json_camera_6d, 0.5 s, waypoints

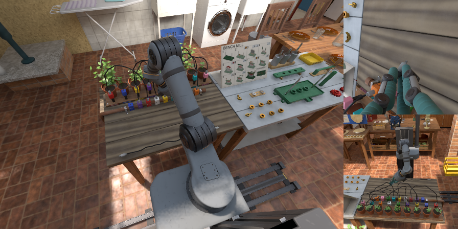R 86 -91 894, 62 38 69, -26 93 -28, 10. Base. Head -17 54. Camera 790, 0 -59 -81
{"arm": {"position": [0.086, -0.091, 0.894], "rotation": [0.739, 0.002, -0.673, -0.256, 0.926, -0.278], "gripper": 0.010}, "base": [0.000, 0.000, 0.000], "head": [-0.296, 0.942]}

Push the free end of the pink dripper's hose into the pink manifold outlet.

{"arm": {"position": [0.126, -0.148, 0.937], "rotation": [0.951, 0.095, -0.293, -0.107, 0.994, -0.027], "gripper": 0.000}, "base": [0.000, 0.000, 0.000], "head": [-0.295, 0.942]}
